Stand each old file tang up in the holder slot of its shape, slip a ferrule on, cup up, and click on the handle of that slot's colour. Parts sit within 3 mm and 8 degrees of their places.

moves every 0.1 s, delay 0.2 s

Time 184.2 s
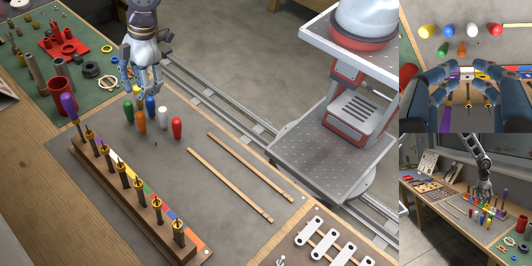C551 R469652408486598487569500428022t519481647i518519646m482519646r482481646e537521433

R514522507
R506511503
hold
hold
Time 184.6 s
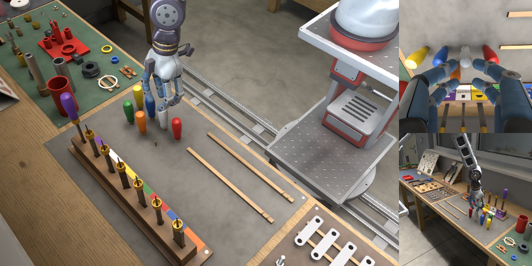C551 R479665412487598487569500428022t519481647i518519646m482519646r482481646e535523433

hold
R500506500
R500514500
R499522500
R500526500t500503500i500499500m500499500r500501500
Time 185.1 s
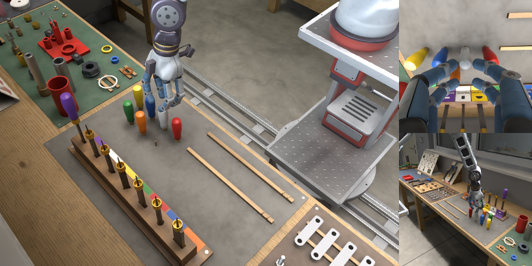C551 R479665412487598487569500428022t519481647i518519646m482519646r482481646e534524433

R500521500t500506500i500495500m500495500r500504500
R500513500t500506500r500504500
R500506500501500500500t500506500i500495500m500495500r500505500
Rt500506500i500495500m500495500r500505500
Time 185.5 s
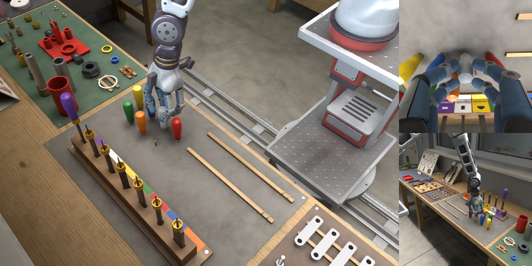C551 R479675412487598487569500428018t519484647i518518646m482518647r482482646e529531432

R500499500500500500500t500506500i500495500m500495500r500505500
Rt500506500i500495500m500495500r500505500
Ri500495500m500495500r500505500
Ri500495500m500500499r500505500
